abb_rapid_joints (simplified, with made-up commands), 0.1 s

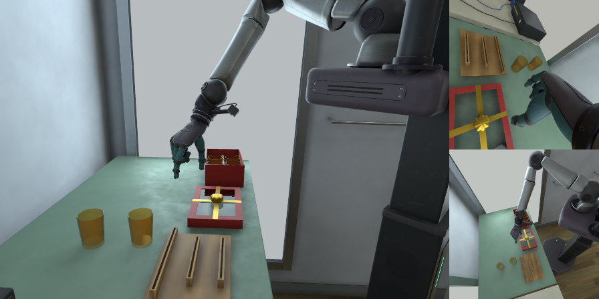R joints 0 72 35 100 26 9 -110, 397 305 933, -1 -1 -100, -9 100 -1, 53, tips 15 0 124, 15 93 125, 6 44 74, -10 40 66, -22 39 60. Torso joints 909. Base. Camera -215 745 1210, 70 -66 -28, -68 -74 3
MoveAbsJ [0.4,72.4,34.6,100.0,26.1,8.6,-110.2], v10, fine, tool0;
g_MoveTo 53.2;
Set_thumb [14.7,0.1,124.3];
Set_index [14.8,92.8,125.4];
Set_middle [6.4,43.7,73.8];
Set_ring [-10.1,40.1,65.6];
Set_little [-21.7,38.8,59.6];
Set_torso [909.4];
Set_base [0.0,0.0,0.0];

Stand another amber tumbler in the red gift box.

MoveAbsJ [-9.6,73.3,35.1,96.5,28.5,5.1,-104.9], v400, fine, tool0;
g_MoveTo 53.0;
Set_thumb [14.8,0.4,124.3];
Set_index [14.8,92.7,125.4];
Set_middle [6.4,43.6,73.2];
Set_ring [-10.1,40.0,65.4];
Set_little [-21.5,38.8,59.6];
Set_base [-0.1,0.0,0.0];
